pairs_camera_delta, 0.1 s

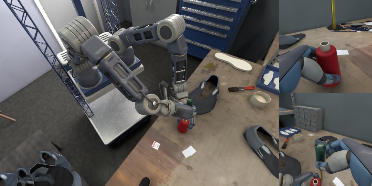R 210 61 646, 48 -3 88, 83 35 -44, 16, tips 13 25 105, 21 54 105, 5 54 105, -9 36 47. L 243 178 824, -29 93 22, -77 -37 52, 45, tips 13 -9 105, 18 -67 105, 3 -67 105, -10 -65 102. Camera 828, -8 -61 -79

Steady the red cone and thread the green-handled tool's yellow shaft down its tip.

R: position x=+8 y=-8 z=+2 rotation rx=+4.0 ry=+1.2 rz=+2.1 grip=-14 thumb thumb_x=+2 thumb_y=+21 thumb_z=-8 index index_x=-2 index_y=-11 index_z=-4 middle middle_x=+0 middle_y=-9 middle_z=-4 ring ring_x=+0 ring_y=+0 ring_z=+0 | L: position x=+0 y=+0 z=+0 grip=-15 thumb thumb_x=-1 thumb_y=-23 thumb_z=-4 index index_x=-1 index_y=+12 index_z=-2 middle middle_x=+1 middle_y=+8 middle_z=-1 ring ring_x=+0 ring_y=+3 ring_z=-1
